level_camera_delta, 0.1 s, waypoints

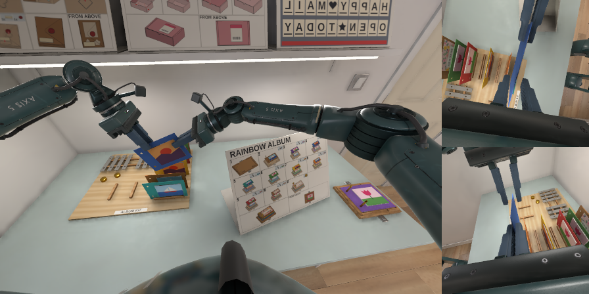R -139 283 369, -87 48 -11, -12 2 99, 4. L -228 279 360, 39 92 2, 11 -2 -99, 22. Base. Head 4 39. Camera 557, 0 63 78, 100 0 0

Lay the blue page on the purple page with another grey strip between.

R530481459484506501496 L458531512501472499500 B500500500 E500499
